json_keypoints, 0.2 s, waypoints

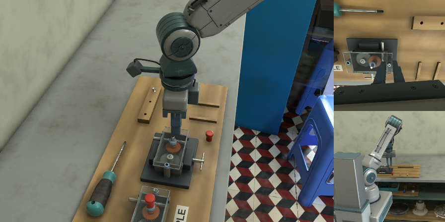R 587 12 894, 0 1 -100, 23 -97 -1, 15. Camera 414 541 1438, 26 -70 -67, -94 -34 -1
{"arm": {"points": [587.0, 10.6, 1013.9, 583.0, 28.5, 894.1, 591.1, -5.4, 893.8]}}

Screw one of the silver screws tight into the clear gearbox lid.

{"arm": {"points": [587.3, 10.5, 1012.8, 583.2, 28.3, 892.9, 591.4, -5.5, 892.7]}}
